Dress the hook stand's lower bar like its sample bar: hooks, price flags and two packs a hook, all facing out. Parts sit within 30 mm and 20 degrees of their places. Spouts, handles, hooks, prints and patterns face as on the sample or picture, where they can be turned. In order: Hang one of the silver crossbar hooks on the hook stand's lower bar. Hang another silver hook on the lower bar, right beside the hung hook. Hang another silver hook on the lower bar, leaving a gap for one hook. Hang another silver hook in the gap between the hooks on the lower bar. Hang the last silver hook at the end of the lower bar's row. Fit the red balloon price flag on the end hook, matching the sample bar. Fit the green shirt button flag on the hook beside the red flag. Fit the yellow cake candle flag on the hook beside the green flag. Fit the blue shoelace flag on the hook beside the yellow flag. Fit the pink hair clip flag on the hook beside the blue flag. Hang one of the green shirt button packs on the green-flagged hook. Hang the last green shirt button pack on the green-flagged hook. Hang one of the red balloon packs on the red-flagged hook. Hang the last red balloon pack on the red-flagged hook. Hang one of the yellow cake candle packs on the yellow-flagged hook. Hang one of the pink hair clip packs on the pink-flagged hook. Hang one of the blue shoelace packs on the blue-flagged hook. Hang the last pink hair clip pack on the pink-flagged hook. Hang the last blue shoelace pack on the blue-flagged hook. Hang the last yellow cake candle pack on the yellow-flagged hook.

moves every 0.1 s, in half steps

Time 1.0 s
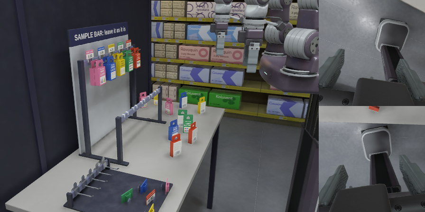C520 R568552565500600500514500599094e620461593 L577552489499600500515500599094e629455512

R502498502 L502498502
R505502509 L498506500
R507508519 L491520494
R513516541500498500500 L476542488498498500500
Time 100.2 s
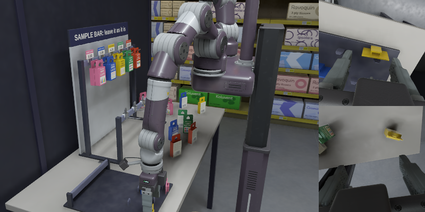C520 R560602660500600500535500594094e566477645 L495654440500600500470500404069e509532459

hold
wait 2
L500498502
L499498504
hold
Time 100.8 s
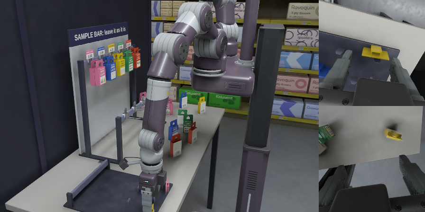C520 R560602660500600500535500594094e566477645 L495654440500600500470500405069e509532459

hold
hold
L499510494
L498520488500502498491
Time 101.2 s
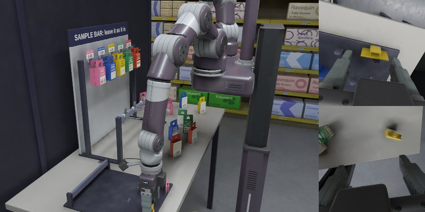C520 R560602660500600500535500594094e566477645 L494656439500600500470500405069e509533459

L498524489
L499524496
L500514500
L502504502
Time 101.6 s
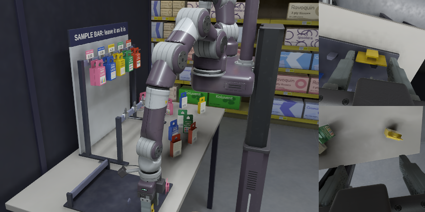C520 R559601660500600500535500594094e566477645 L494660438501600500469501405060e509538458

hold
L502498502500500500460
L502498500500500500460
L502498500500500500490
L500498500500500500490
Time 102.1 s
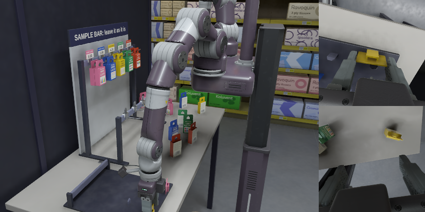C520 R560602660500600500535500594094e566477645 L494660438501600501469501405053e509538458

L500498500500500500490
hold
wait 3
L502486502
L501468504
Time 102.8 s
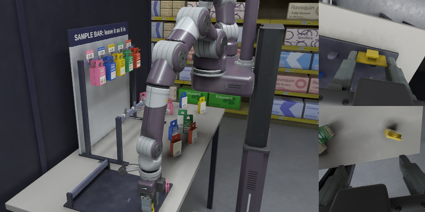C520 R560602660500600500535500594094e566477645 L494658438500600500469500405053e509537458

L500452512500504500500
L498440526500512500500
L497438552500524500500
L495442578502536500500
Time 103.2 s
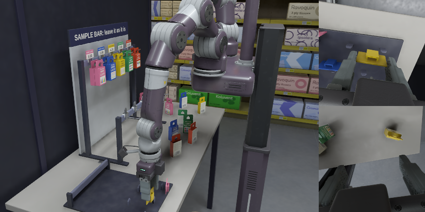C520 R560602660500600500535500594094e566477645 L493646446500600499457499410053e508524462

L494442596502544498500
L493438602502548498500
L493436604502548500500
L495436605502548500500
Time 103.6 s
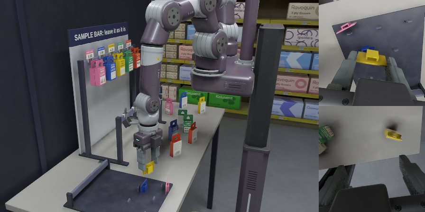C520 R559602660500600500535500594094e566477645 L491632468500600499429499430053e504509476

L494438607502550498500
L494440607502550498500
L492440608502552498500
L492442608504552499500
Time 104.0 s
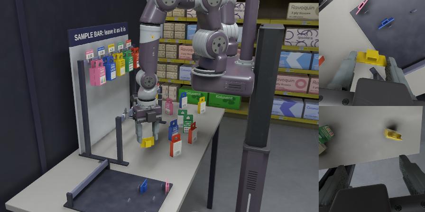C520 R560602660500600500535500594094e566477645 L490619491500600499408500462053e504496494

L494446609504552499500e510448583
L494448610502552498500e520454585
Re500500498 L491450612502554498500e525460581
L491452612502554498500e526466573
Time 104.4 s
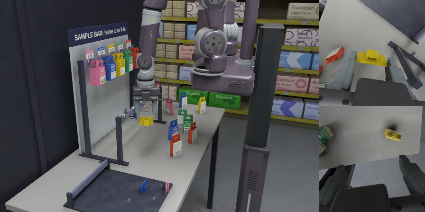C520 R560602660500600500535500594094e566477645 L488608515500600499400500500053e507485513

L491456612504556499500
L491458614504556499500
L491460616502558498500
L490462618502564500500
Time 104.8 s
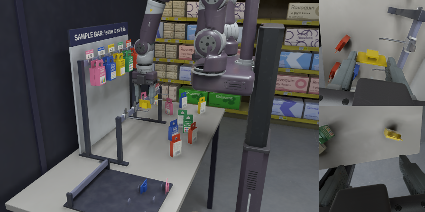C520 R560602660500600500535500594094e566477645 L486599539500600498409501542053e513480527

L490468618504574499500
L491474616504582499500
L490482608504588501500
L492490598504594501500
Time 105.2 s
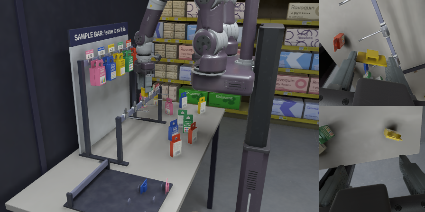C520 R560602660500600500535500594094e566477645 L484594564499600499451500587053e515479538

L494498584504596501500
L494506572504594501500
L495510556502586502500
L497512540499572504500
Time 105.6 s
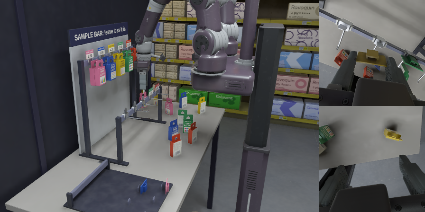C520 R560602660500600500535500594094e566477645 L483596578498600501515500599053e514483547

L498508526499552504500
L498504514500532502500
L499502504500514502500
hold
